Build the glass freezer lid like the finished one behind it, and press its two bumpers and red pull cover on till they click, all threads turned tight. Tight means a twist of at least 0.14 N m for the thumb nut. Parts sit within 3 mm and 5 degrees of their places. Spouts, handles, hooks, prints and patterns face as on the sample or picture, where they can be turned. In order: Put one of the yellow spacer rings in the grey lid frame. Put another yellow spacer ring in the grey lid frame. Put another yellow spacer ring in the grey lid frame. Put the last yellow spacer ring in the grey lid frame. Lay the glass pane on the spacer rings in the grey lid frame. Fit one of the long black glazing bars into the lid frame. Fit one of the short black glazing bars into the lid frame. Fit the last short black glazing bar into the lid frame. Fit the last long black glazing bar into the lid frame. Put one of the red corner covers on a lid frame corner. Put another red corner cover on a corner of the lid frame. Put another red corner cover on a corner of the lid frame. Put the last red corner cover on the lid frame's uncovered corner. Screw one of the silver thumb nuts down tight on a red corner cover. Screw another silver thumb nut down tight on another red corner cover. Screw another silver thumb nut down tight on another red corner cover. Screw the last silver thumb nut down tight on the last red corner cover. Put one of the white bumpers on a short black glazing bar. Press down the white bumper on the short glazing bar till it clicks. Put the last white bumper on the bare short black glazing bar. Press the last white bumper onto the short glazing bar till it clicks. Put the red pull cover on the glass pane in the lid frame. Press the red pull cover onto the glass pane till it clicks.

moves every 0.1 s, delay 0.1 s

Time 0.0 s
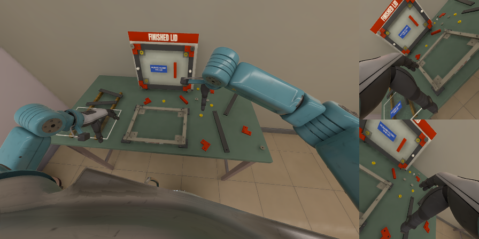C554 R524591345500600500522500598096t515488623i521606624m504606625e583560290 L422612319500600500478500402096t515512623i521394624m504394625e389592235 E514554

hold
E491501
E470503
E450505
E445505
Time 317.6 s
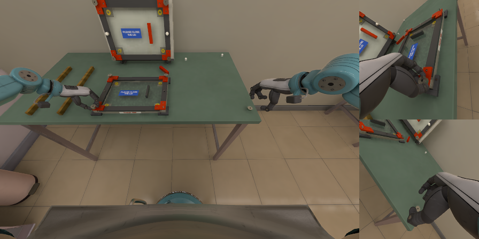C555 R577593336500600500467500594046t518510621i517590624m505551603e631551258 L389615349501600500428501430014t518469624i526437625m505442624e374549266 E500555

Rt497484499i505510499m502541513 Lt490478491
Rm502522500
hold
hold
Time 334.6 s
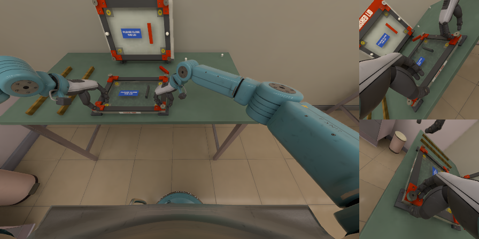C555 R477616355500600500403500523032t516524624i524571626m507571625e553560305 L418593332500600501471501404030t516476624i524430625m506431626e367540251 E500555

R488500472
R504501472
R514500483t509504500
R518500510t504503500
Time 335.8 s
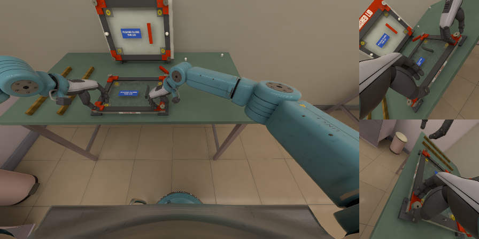C555 R475615347500600501403500523033t515522625i524570625m507571625e560560306 L418593332500600501471501404030t516476624i524430625m506431626e367540251 E500555

R513501529t500501500
R497501526
R485500513t499500500
R488499495
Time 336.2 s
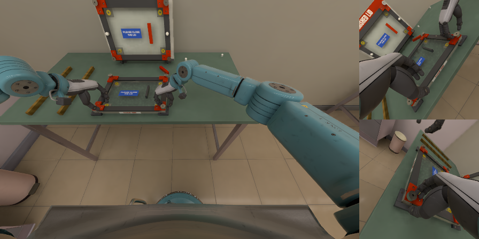C555 R477616356500600500403500523032t515524624i524571626m507571625e553560305 L418593332500600501471501404030t516476624i524430625m506431626e367540251 E500555

R501500484
R506501486
R503500493
hold
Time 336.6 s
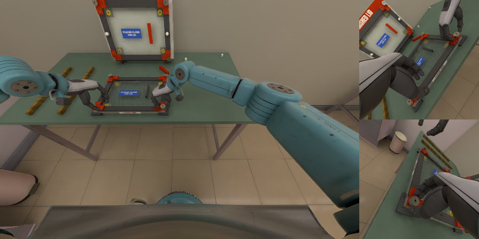C555 R476616351500600501403500523032t515524624i524570626m507571625e557561306 L418593332500600501471501404030t516476624i524430625m506431626e367540251 E500555

R500500500
hold
hold
R499500499
R499500498t500505500i500495500m500495500
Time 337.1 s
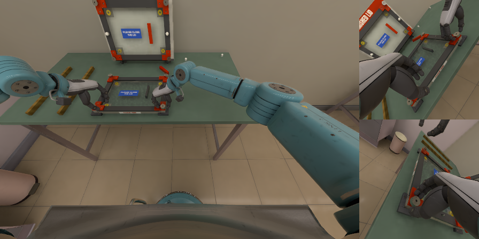C555 R477616351500600500403500523032t515524624i524570626m507571625e558561306 L418593332500600501471501404030t516476624i524430625m506431626e367540251 E500555

R499500499
Rt500505500i500495500m500495500
Rt500505500i500494500m500495500
Rt500499500i500494500m500495500
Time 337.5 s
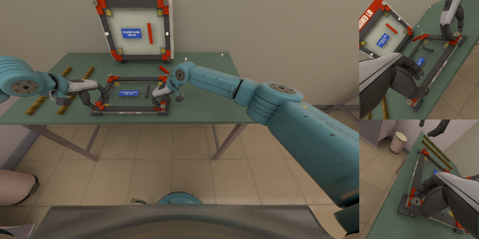C555 R476616351500600500403500523023t515528625i524565626m507566625e558561306 L418593332500600501471501404030t516476624i524430625m506431626e367540251 E500555

Rt500499500i500494500m500495500
Rt501507498i500497499m499498499
Rt502519495i499494498m499494497
Rt503527491i498490496m499490495
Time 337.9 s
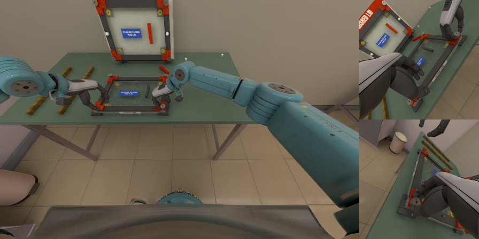C555 R476616351500600500403500523019t515528625i524561626m506563626e558561306 L418593332500600501471501404030t516476624i524430625m506431626e367540251 E500555

Rt503527490i498488495m499489495
R500500500500504500500t503527490i498487495m500488494e502495502
R500500500500511500500
R500500500500519500500m500488495
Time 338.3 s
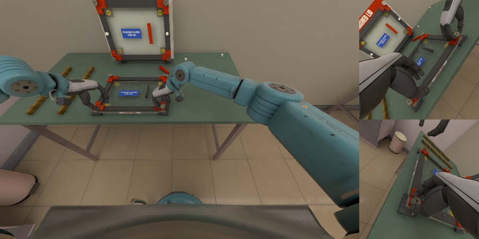C555 R476616351500600500404500528016t515530624i525560625m506562625e559559306 L418593332500600501471501404030t516476624i524430625m506431626e367540251 E500555

R500500500500525500500
R500500500500528500500
R500500501500529500500
R500500501500529500500
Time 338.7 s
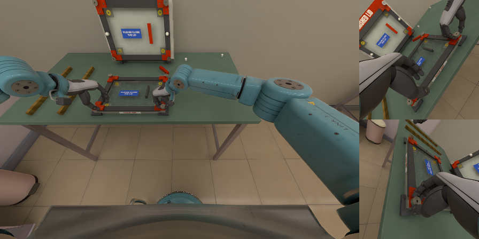C555 R476616351501600500417500555015t512531624i525560625m507563625e561558306 L418593333500600501471501404030t516476624i524430625m506431626e367540251 E500555

R500500501500529500500t509526491
R500499501500529501500
R500499501501530501500
R500499501501526500500e485500500
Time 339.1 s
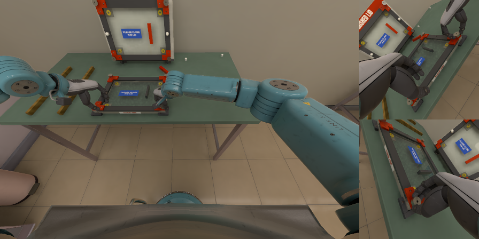C555 R476616351500600500450500587015t510531624i525559625m507563625e557560306 L418593332500600501471501404030t516476624i524430625m506431626e367540251 E500555

R501499501500518500500t512526490i496489496m499486494
R501499501500512500500
R501499501500511500500t515526490
R500500500500498500500
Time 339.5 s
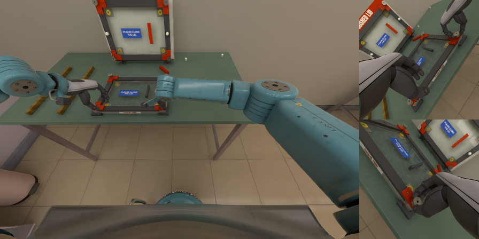C555 R476616351500600501473499596015t509532624i525559625m507564625e553559306 L418593332500600501471501404030t516476624i524430625m506431626e367540251 E500555

hold
hold
Rt516526490i497487495
hold
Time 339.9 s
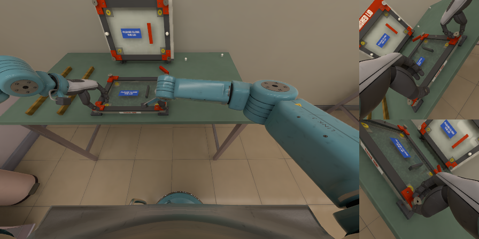C555 R476616351500600501468499595015t511531624i525559625m507564625e554559306 L418593332500600501471501404030t516476624i524430625m506431626e367540251 E500555

Rt511518495i498492497m499490496
Rt502504499i499498499m500498499
Rt499500500i499501500m500501500
Rt499499500i499502500m500501500
Rt501499500i500502500m500501500
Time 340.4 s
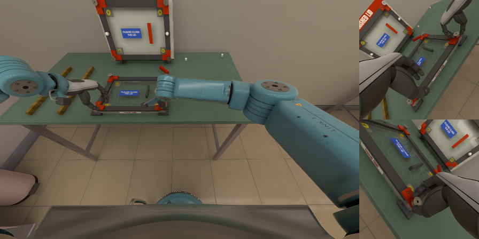C555 R476616351500600501469499595019t509529624i525562625m507566626e554559306 L418593332500600501471501404030t516476624i524430625m506431626e367540251 E500555

R500500500500500500500t501498500i500502500m500502500
Rt503494500i500507500m500506500
Rt505494500i499508500
Rt504497500i499505500m500501500
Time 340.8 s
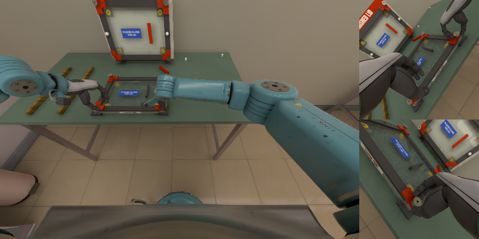C555 R476616351500600501469499595030t512524624i524568625m507570626e554559306 L418593332500600501471501404030t516476624i524430625m506431626e367540251 E500555

Rt503500500
R500497499
R500487499
R500477500
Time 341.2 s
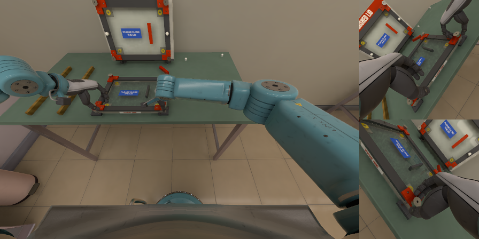C555 R476613350500600501469499595030t514524624i524570625m507569626e554558306 L418593332500600501471501404030t516476624i524430625m506431626e367540251 E500555

R500476500
R500481501
hold
R500497500
